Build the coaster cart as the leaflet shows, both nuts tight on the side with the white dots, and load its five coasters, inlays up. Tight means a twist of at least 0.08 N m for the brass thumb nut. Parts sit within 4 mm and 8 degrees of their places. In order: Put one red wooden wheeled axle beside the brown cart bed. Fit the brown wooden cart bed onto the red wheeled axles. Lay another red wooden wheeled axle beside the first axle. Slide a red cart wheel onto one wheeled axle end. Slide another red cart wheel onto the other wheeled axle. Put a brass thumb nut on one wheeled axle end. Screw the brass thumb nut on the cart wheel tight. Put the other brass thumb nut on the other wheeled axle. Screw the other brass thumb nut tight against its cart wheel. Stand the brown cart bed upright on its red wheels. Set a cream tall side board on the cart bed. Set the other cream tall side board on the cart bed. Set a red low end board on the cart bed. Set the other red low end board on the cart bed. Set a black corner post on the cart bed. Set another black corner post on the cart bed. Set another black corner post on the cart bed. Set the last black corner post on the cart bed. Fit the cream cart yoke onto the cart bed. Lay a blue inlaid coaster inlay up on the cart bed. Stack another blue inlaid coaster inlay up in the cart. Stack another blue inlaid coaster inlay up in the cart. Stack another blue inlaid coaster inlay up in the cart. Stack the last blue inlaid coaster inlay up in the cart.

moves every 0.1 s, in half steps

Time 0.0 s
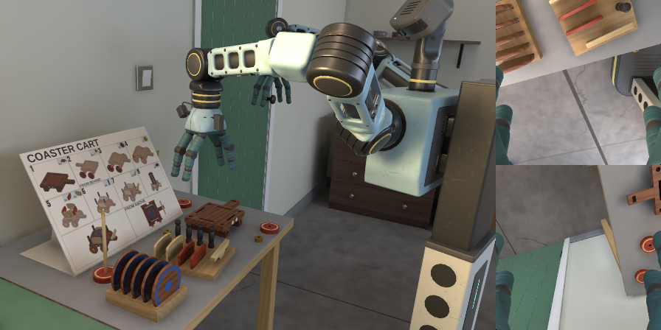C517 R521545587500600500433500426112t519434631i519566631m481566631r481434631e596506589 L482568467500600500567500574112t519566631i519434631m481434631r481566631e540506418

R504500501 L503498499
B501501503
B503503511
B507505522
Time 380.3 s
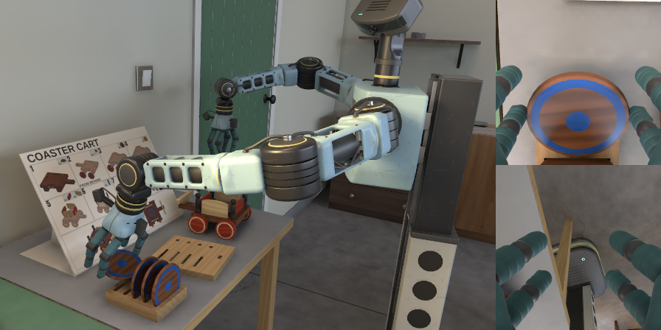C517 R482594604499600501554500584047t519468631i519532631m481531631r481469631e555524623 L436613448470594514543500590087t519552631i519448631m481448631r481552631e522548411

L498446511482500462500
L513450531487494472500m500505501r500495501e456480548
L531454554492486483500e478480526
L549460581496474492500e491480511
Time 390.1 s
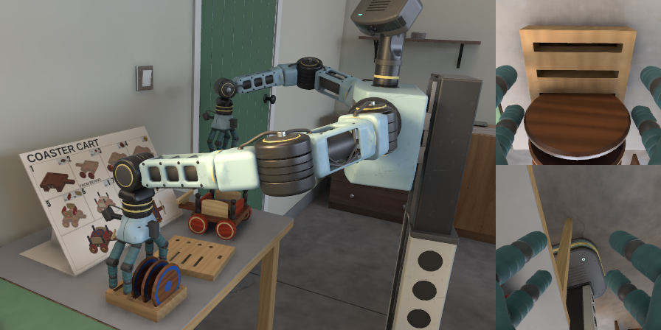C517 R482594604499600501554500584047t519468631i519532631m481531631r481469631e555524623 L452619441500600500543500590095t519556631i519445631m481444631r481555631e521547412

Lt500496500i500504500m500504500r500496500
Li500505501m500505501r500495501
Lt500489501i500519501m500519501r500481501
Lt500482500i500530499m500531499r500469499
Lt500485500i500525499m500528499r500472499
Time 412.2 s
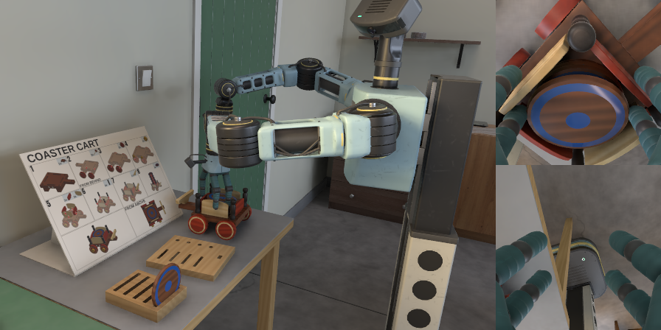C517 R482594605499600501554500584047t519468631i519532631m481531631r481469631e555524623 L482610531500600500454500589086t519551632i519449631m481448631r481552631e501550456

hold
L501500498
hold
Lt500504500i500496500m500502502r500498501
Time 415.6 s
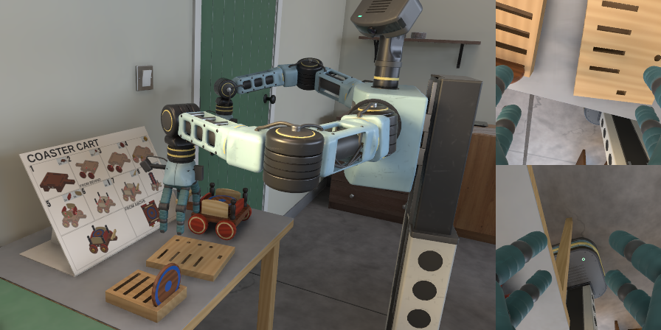C517 R482594604499600501554500584047t519468631i519532631m481531631r481469631e555524623 L469596461500600500518500598101t519559631i519441631m481442631r481559632e525544408

L476510374500536500500
L477514379499536502500
L481518398499530502500
L486520423497522501500
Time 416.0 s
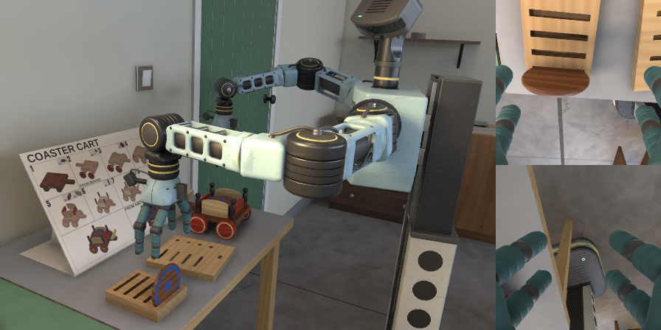C517 R482594604499600501554500584047t519468631i519532631m481531631r481469631e555525623 L464599440500600501538499592101t519559631i519441631m481441631r481559632e532544403

L496514456497512501500
hold
L502500497
hold
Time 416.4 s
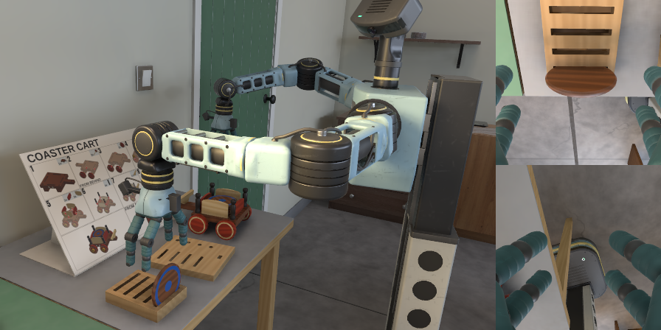C517 R482594604499600501554500584047t519468631i519532631m481531631r481469631e555525623 L463601434500600500543500590101t519559631i519441631m481441631r481559632e533544402

hold
hold
hold
L501498506
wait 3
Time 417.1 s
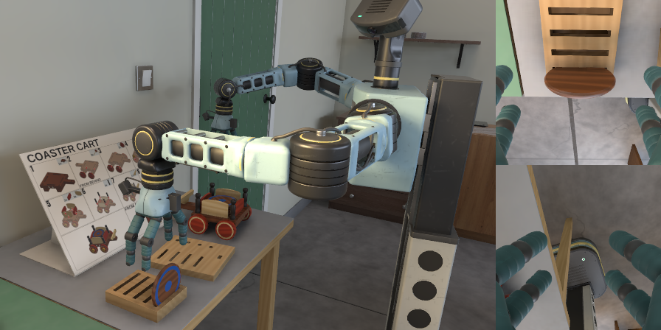C517 R482594604499600501554500584047t519468631i519532631m481531631r481469631e555525623 L463601434500600500543500590101t519559631i519441631m481441631r481559632e533544403

hold
L503520502
L505542503
L505564503
L505572503e493506503
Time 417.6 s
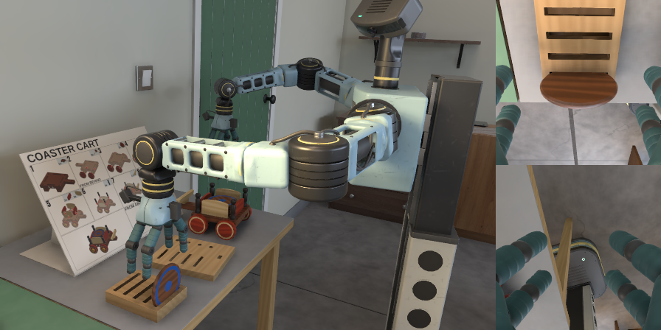C517 R482594604499600501554500584047t519468631i519532631m481531631r481469631e555525623 L463607435500600500543500590101t519559631i519441631m481441631r481559632e533545403

L503568502
L503556499
L503536499
L504518501
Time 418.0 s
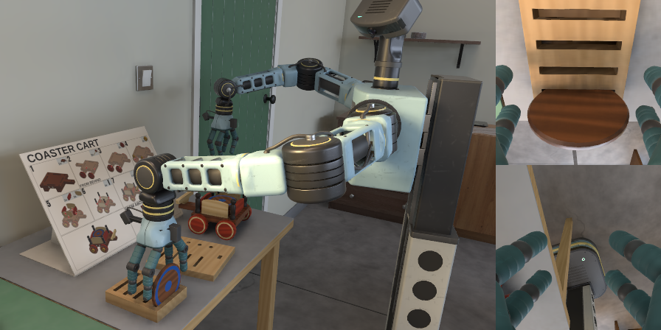C517 R482594604499600501554500584047t519468631i519532631m481531631r481469631e555525623 L463617435500600500543500590101t519559631i519441631m481441631r481559632e532546404

L503506502
hold
hold
Lt500496500i500505500m500505500r500496500
hold
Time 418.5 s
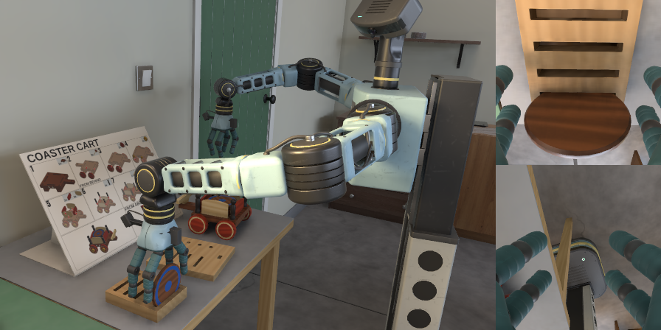C517 R482594604499600501554500584047t519468631i519532631m481531631r481469631e555525623 L463619435500600500543500590100t519558632i519442631m481442631r481559632e532546404

Lt500496500m500505500
Lt500496500i500504500m500504500r500497500
Lr500497500
Lt500501500i500501500m500501500r500501500
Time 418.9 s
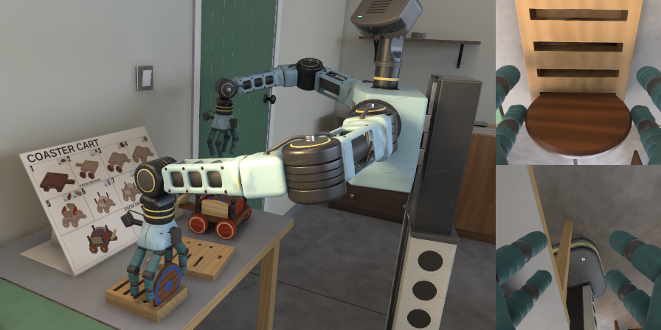C517 R482594604499600501554500584047t519468631i519532631m481531631r481469631e555525623 L464619435500600500543500590090t519553632i519447631m481447631r481555632e532546404

Lt500494500i500510501m500511501r500490501
Lt500487501i500521501m500522501r500479501
Lt500479500i500531498m500532498r500468499
Lt500504499i500493499m500498500r500499499
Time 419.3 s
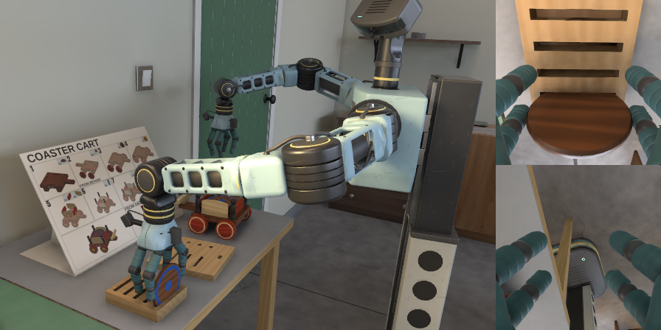C517 R482594604499600501554500584047t519468631i519532631m481531631r481469631e555525623 L463619435500600500543500590059t519541632i519465632m481450632r481552632e532546404

Lm500498499
Lm500498499
hold
hold
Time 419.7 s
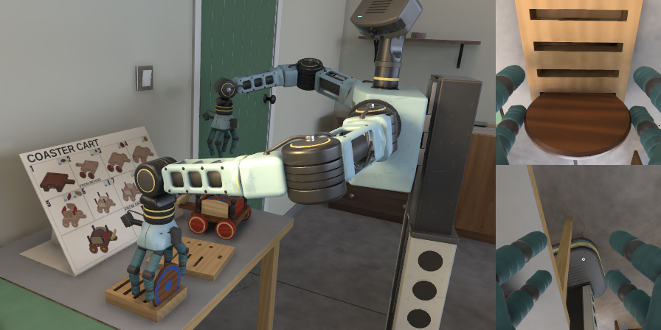C517 R482594604499600501554500584047t519468631i519532631m481531631r481469631e555525623 L463619435500600500543500590084t519551631i519450631m481447631r481552631e532546404

hold
hold
L502484501m500502501r500498500
L501472503
L499468502
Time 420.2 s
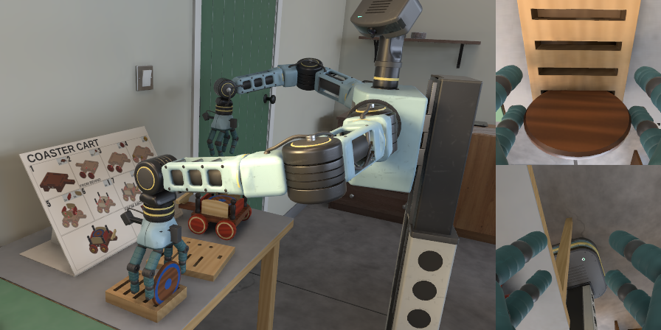C517 R482594604499600501554500584047t519468631i519532631m481531631r481469631e555525623 L463617435500600500543500590086t519551631i519449631m481447631r481552631e532546403

L498476503
L495488504502500504500m500503500
L488494507504500508500r500498501
L482498509506500513500
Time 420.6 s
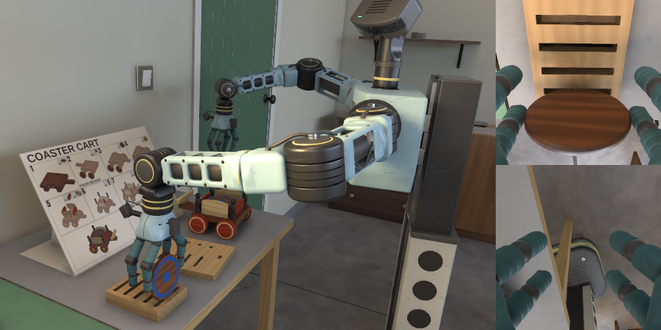C517 R482594604499600501554500584047t519468631i519532631m481531631r481469631e555525623 L462614436498600501543500590086t519551631i519449631m481448631r481552631e532546403

L478502512508500517500m500503501
L476508515510500521500
L476512515512500525500
L477518513514500526500
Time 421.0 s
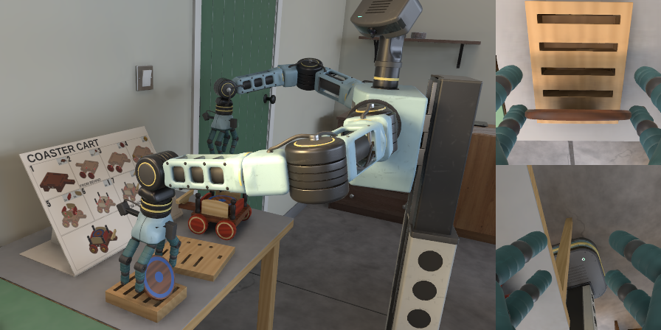C517 R482594604499600501554500584047t519468631i519532631m481531631r481469631e555525623 L457615438487599506543500590086t519551631i519449631m481448631r481552631e533546403

L481522511513500528500m500503500r500497500
L488528507514500529500
L494526506513500531500
L499520504512500525500m500503500r500496500
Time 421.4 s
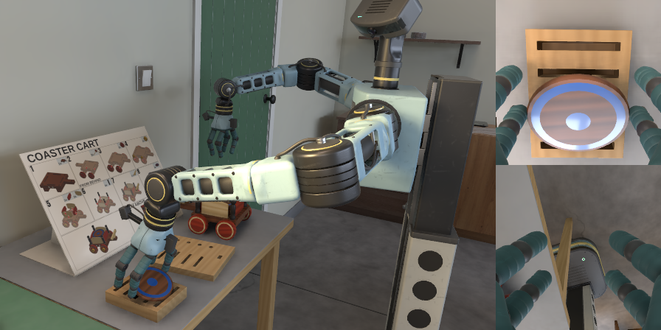C517 R482594604499600501554500584047t519468631i519532631m481531631r481469631e555525623 L454620439471595514543500590086t519551631i519449631m481448631r481552631e537546400

L503506502508500517500
L503480499r500496501
L502456501500502500500
L499442502493502486500
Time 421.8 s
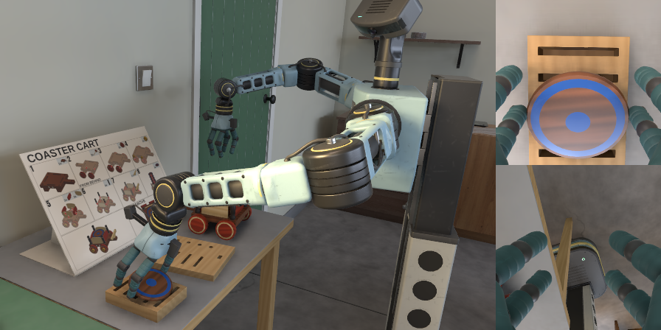C517 R482594604499600501554500584047t519468631i519532631m481531631r481469631e555525623 L454619439464592517543500590086t519551631i519449631m481448631r481552631e540546399

L498440503487500472500m500504501
L496444507483500465500
L497446512481498463500
L507450533487492472500
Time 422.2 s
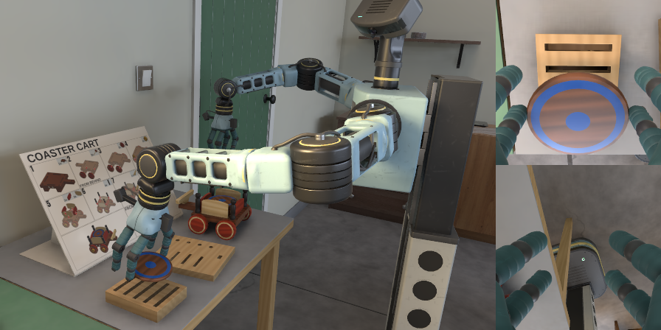C517 R482594604499600501554499584047t519468631i519532631m481531631r481469631e555525623 L453610440478597511543500590086t519551631i519449631m481448631r481552631e533545403

L519454561492484483500
L533462592497474491500
L540468613497468493500
L542474624497462493500m500505500e453494538
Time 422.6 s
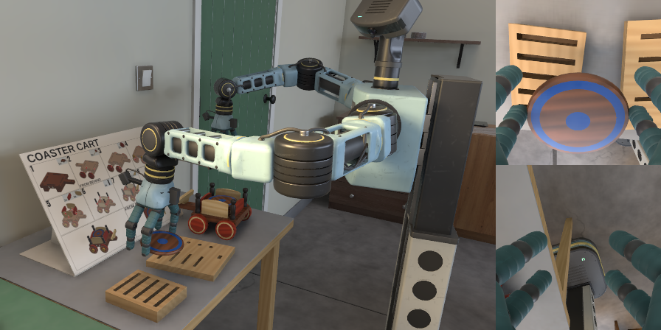C517 R482594604499600501554499584047t519468631i519532631m481531631r481469631e555525623 L457602453488599504530500595086t519551631i519449631m481448631r481552631e527545407

L542478631497462493500
L542480631499462494500r500496500
L545482631499462494500
L546484629502462494500r500495500
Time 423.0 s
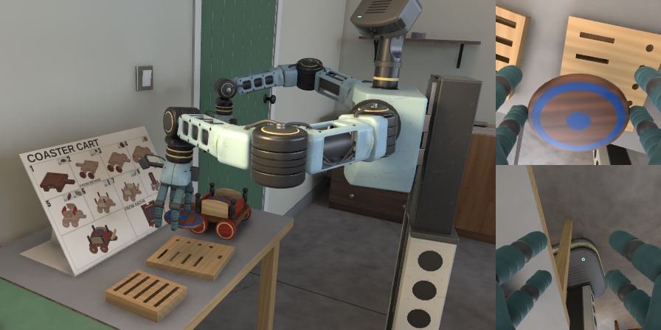C517 R481594604499600501554500584047t519468631i519532631m481531631r481469631e555525623 L464599476491600500508500600086t519551631i519449631m481449631r481552631e518544416

L544486628502462494500
L543488630502462494500
L543490630502460494500
L544492628502460494500m500504501r500495501e453494599
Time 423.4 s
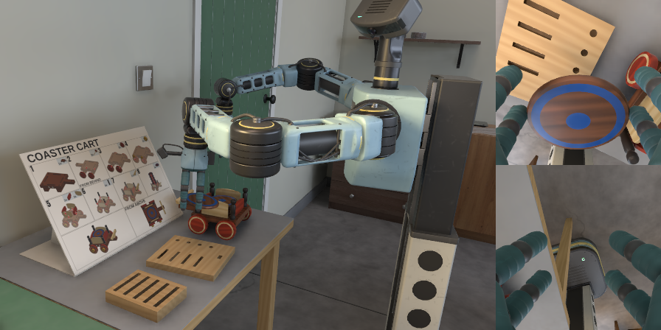C517 R482594604499600501554500584047t519468631i519532631m481531631r481469631e555525623 L471597498495600499484500599086t519551631i519449631m481448631r481552631e508545430

L544494628502460494500e460494603
L544496625503462495500e468500602
L542500621503462495500
L536508601502468497500
